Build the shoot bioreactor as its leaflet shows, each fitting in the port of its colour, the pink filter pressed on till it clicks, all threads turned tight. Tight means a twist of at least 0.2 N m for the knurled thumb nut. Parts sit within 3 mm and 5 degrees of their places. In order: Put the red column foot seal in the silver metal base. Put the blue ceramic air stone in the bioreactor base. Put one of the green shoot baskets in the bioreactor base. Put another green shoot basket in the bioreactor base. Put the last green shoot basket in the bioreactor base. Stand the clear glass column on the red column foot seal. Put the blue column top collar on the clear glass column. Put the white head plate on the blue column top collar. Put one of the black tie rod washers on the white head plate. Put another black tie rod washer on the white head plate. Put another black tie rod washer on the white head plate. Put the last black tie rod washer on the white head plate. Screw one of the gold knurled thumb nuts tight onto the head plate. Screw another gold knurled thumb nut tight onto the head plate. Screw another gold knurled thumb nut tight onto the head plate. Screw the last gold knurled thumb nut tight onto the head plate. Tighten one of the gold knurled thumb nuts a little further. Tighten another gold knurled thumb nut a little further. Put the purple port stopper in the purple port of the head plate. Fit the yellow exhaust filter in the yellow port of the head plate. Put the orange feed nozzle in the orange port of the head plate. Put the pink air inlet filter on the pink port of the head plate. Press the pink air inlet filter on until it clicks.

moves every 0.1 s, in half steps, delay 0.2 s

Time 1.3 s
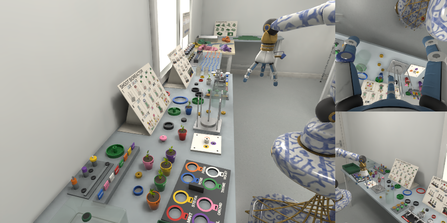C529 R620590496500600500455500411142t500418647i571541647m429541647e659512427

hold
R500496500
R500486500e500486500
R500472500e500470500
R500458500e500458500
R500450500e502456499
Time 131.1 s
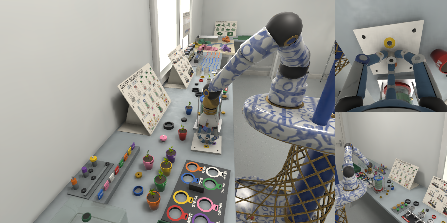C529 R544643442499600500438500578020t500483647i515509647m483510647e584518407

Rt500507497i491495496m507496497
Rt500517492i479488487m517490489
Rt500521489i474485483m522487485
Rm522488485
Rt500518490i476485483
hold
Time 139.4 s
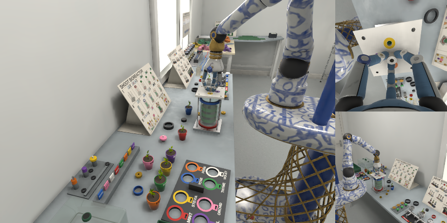C529 R553594481496600496444501583014t500486646i514508647m487508645e604486437

Rt502524485
Rt502524486
Rt502524486
Rt502524485
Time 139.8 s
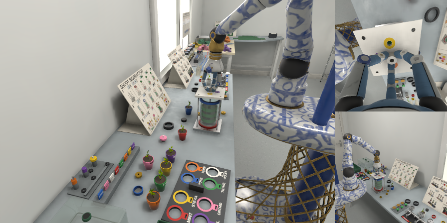C529 R553595481497600496446502584014t500486646i514508647m487508645e604486437

Rt502524485
Rt502524485
Rt502524486
R500502500500496500500t502524486
R500502500501494502500t502524486
R500502500501492502500t502524486m525487483
R500502500t502524486
R498504501t502524486
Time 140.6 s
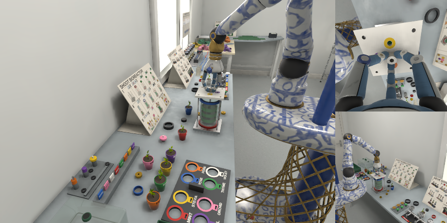C529 R553595481496600496444501583014t500486646i514508647m487508645e604486437

Rt502524485i467480471
Rt502524486i466480471
Rt502524486i467480472
Rt502524486
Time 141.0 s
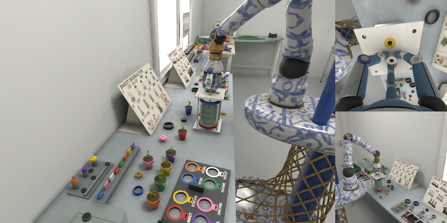C529 R553596481496600496442501582014t500486646i513508647m486507646e603486437

Rt502524486m526488483
R501502502t502524486
R501506502t502524486
R498510501t502524486m526489483
R498510501t502524486i467479472
R500510500t502524486
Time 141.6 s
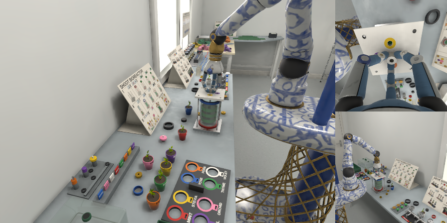C529 R553597481496600496442501582014t500486646i513508647m486507646e602487437

R500510500t502524485i467479471
R500512500t502524486
R500512500t502524486
R501510502t502524486
